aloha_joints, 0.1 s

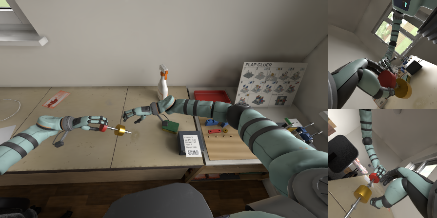R joints 61 34 -73 75 -26 41 61, 480 60 882, 1 69 -73, -1 73 69, 46, tips 13 10 104, 18 68 105, 3 69 105. L joints 40 54 -48 71 -47 81 49, 474 189 882, 1 -72 -69, 0 69 -72, 44, tips 14 -10 104, 18 -67 105, 3 -67 105. Torso joints 262. Base. Head -12 45. Camera 128 -15 1383, 61 -15 -78, -21 -98 2
[0.702, 0.936, -0.838, 1.236, -0.823, 1.420, 0.860, 0.55, 0.014, -0.010, 0.104, 0.018, -0.067, 0.105, 0.003, -0.067, 0.105, 1.056, 0.586, -1.268, 1.303, -0.458, 0.720, 1.071, 0.57, 0.013, 0.010, 0.104, 0.018, 0.068, 0.105, 0.003, 0.069, 0.105, 0.262, 0.000, 0.000, 0.000, -0.210, 0.787]

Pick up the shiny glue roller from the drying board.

[0.715, 1.031, -0.844, 1.380, -0.842, 1.311, 0.995, 0.36, 0.016, -0.039, 0.098, 0.017, -0.051, 0.102, 0.004, -0.058, 0.103, 1.141, 0.718, -1.327, 1.420, -0.483, 0.681, 1.163, 0.67, 0.013, 0.005, 0.104, 0.017, 0.073, 0.105, 0.003, 0.074, 0.105, 0.262, 0.000, 0.000, 0.000, -0.209, 0.787]
